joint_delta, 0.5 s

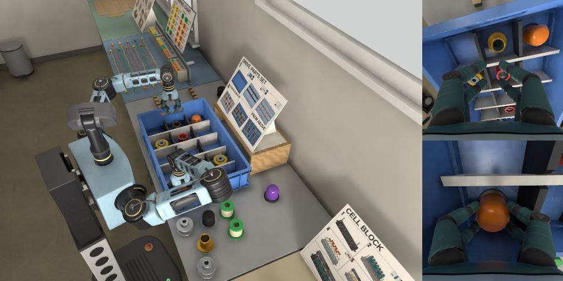R joints 110 27 -115 127 95 -67 108, 320 -55 58, 0 0 -100, 98 -21 0, 39, tips 19 -27 130, 19 28 131, -19 27 131, -19 -26 131. L joints 111 60 -102 88 -80 96 2, 507 345 189, 0 0 -100, 90 -43 0, 19, tips 19 17 131, 19 -18 131, -19 -17 131, -19 18 131. Torso joints 631. Base. Camera -63 -874 1241, 40 60 -69, 82 -57 -1

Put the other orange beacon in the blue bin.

R501501502501502499500507t500495500i500505500m500505500r500495500 B500500500
